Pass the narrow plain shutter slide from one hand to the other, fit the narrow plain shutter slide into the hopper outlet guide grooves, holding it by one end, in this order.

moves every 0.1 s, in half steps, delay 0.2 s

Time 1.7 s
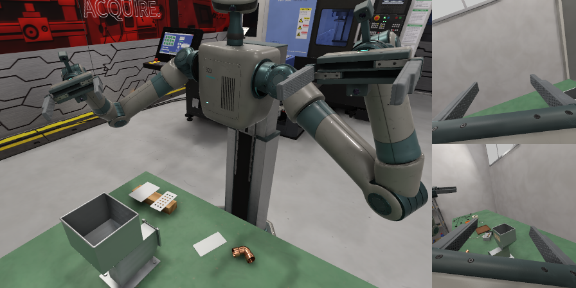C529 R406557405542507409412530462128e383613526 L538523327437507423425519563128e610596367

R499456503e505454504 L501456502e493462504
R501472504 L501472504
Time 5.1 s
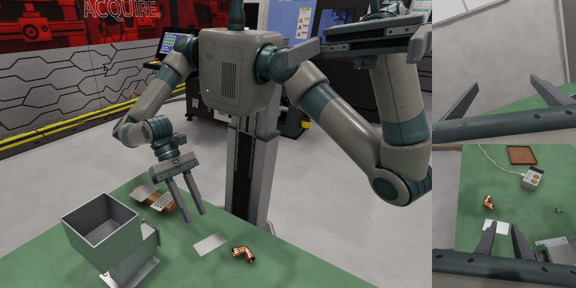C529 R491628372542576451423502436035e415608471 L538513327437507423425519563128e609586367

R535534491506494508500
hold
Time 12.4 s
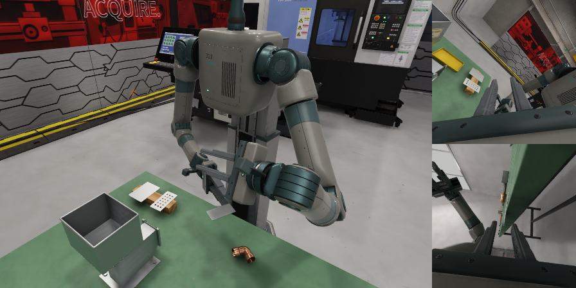C529 R511649416541500409500600500035e454644557 L492587386431522569525418551032e582625389

hold
L499496506
hold
L499496506
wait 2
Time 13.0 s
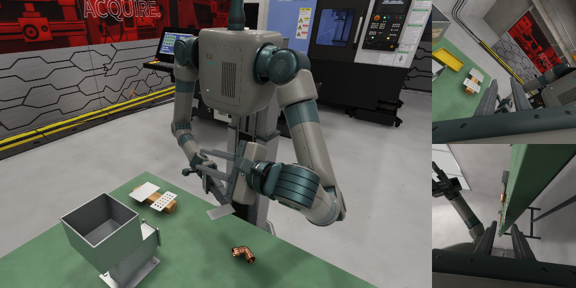C529 R511649416541500409500600500035e454644557 L492587386431522569525418551032e582625389

R507500488
R516500473
R522498454
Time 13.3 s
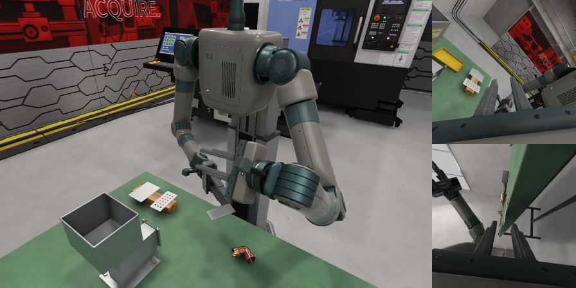C529 R511649416541500409500600500035e454644557 L492587386431522569525418551032e582625389

R526498445500500500483e549514451
R523498448e544512454
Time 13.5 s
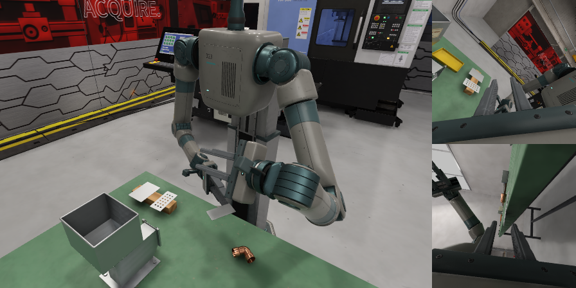C529 R512649415541500409500600500035e455644556 L492587386431522569525418551032e582625388

R520500461e535508462
R512500478e523506477
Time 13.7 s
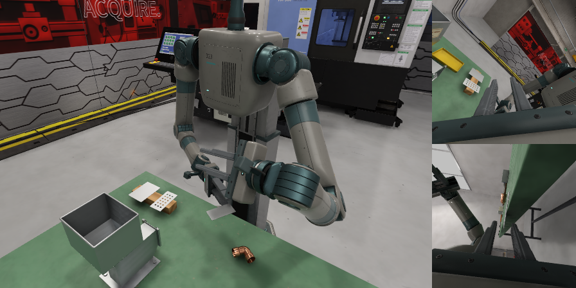C529 R514649410541500409500600500022e458646552 L492587386431522569525418551032e582625388

Re514504488
hold
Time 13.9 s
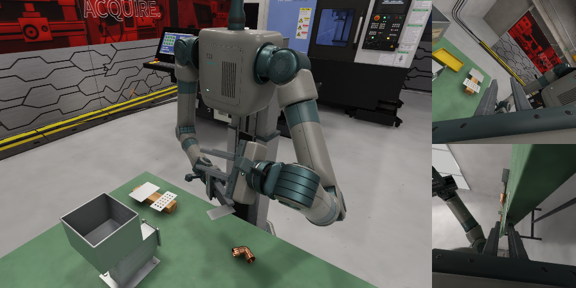C529 R516649407541500409500600500018e461646549 L492587386431522569525418551032e582625389

R500498500500500500482
hold
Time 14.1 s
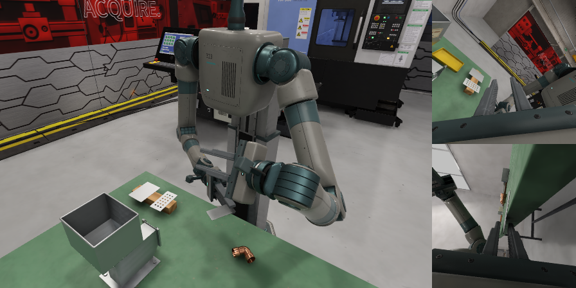C529 R516649405541500409500600500018e462647547 L492587386431522569525418551032e582625389

R501498502
hold
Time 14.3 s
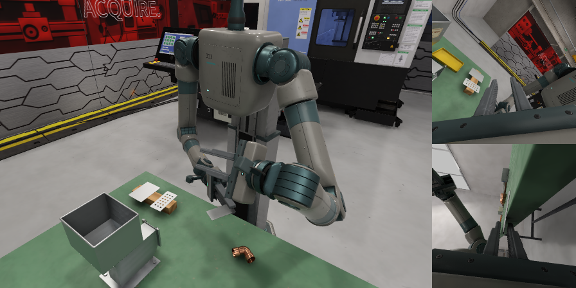C529 R517649405541500409500600500002e463647547 L492587386431522569525418551032e582625389

hold
hold
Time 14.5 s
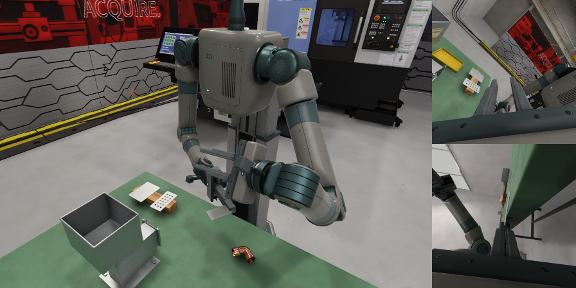C529 R517649405541500409500600500000e463647547 L492587386431522569525418551032e582625389

R501478502e526500507
R498454501498500501500e545500511
R490424499492498506500e532500505
